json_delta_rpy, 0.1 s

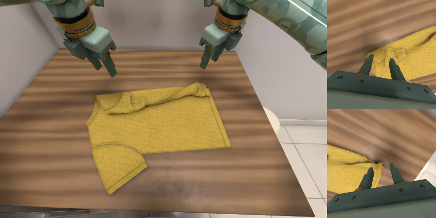R 631 -148 152, 17 5 -98, 62 -78 7, 45. L 568 169 171, 18 -2 -98, -47 -88 -6, 45. Base. Head 0 54. Camera 245 0 424, 58 0 -81, 0 -100 0

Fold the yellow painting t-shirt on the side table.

{"right": {"position": {"x": -0.8, "y": 0.3, "z": -1.1}, "rotation": {"roll": -0.3, "pitch": 0.4, "yaw": 3.9}}, "left": {"position": {"x": -1.4, "y": -1.8, "z": -1.9}, "rotation": {"roll": 0.7, "pitch": 0.4, "yaw": -3.9}}}
